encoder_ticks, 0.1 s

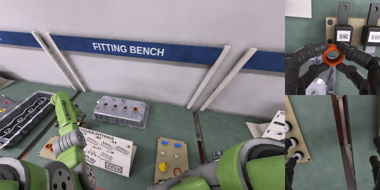R joints 77 -49 88 73 121 147 -21, 147 -493 168, 0 0 -100, 42 91 0, 126, tips 18 -74 147, 18 74 147, -18 74 147, -18 -74 147. L joints 32 11 55 32 42 -122 -95, 510 470 111, 0 1 -100, 26 97 0, 13, tips 19 14 146, 18 -15 145, -18 -12 146, -18 14 145. Torso joints 842. Base. Head -4 48. Camera 111 -4 813, 66 -4 -75, -7 -100 0
2930,1486,3054,2882,3425,3716,1805,126,18,-74,147,18,74,147,-18,74,147,-18,-74,147,2415,2174,2675,2416,2523,660,963,13,19,14,146,18,-15,145,-18,-12,146,-18,14,145,842,0,0,2048,2005,2596

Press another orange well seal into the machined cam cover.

2931,1486,3054,2881,3425,3716,1803,126,18,-74,147,18,74,147,-18,74,147,-18,-74,147,2347,2177,2684,2401,2522,667,1028,0,18,6,143,20,-5,141,-16,-5,143,-16,8,143,842,0,0,2048,2005,2596
